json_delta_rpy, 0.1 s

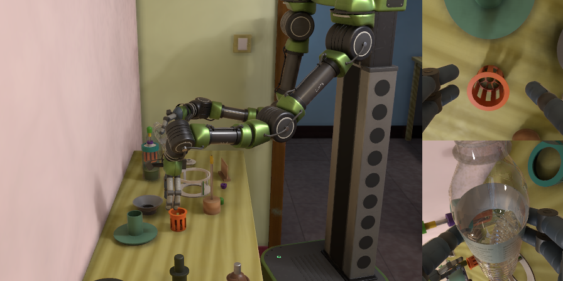R 647 -150 135, 67 49 -56, -42 -38 -83, 47, tips 0 -31 145, 12 33 146, -12 33 146. L 720 346 100, 12 5 -99, 1 -100 -5, 68, tips 0 43 145, 12 -42 146, -12 -42 146. Camera 958 1827 823, -23 -91 -33, -97 24 0

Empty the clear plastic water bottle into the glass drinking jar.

{"right": {"position": {"x": 0.3, "y": -1.5, "z": 3.5}, "rotation": {"roll": 2.4, "pitch": 0.6, "yaw": 0.0}, "grip": 0.25}}
